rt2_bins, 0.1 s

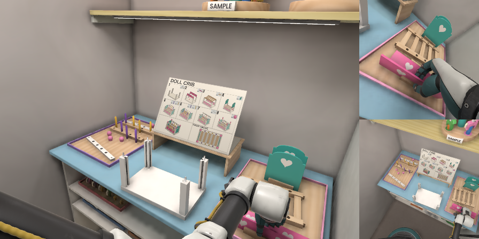R 447 -644 44, 0 0 -100, 93 -36 0, 17, tips 15 31 124, 24 63 125, 6 63 125, -10 40 66, -22 39 59. Base. Camera -82 -495 601, 90 19 -40, 22 -97 3

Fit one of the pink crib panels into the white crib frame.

0 128 128 128 128 128 128 227 128 130 128 128 126 128 128 126 128 128 128 128 128 128 128 128 128 128
